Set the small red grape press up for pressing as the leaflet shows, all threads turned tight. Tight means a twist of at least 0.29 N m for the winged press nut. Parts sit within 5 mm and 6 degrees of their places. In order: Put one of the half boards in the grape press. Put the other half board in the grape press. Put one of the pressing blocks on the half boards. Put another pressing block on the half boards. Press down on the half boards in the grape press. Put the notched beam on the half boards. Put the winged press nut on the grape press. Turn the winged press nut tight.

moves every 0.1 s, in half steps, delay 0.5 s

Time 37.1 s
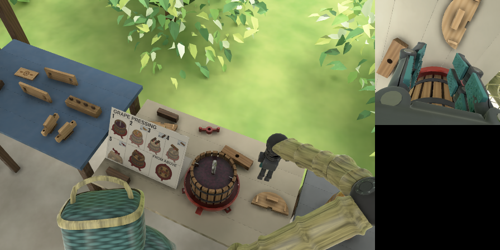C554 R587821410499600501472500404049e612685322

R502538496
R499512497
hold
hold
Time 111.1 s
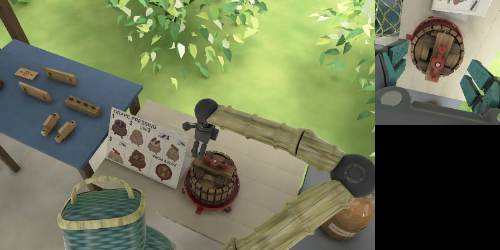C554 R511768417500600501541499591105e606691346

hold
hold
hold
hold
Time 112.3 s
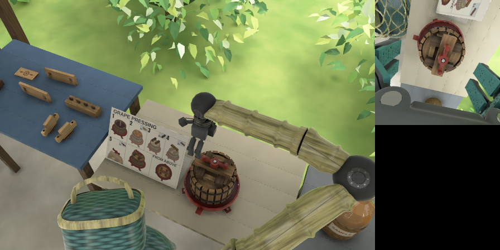C554 R509758414500600501541499591112e604686342

done
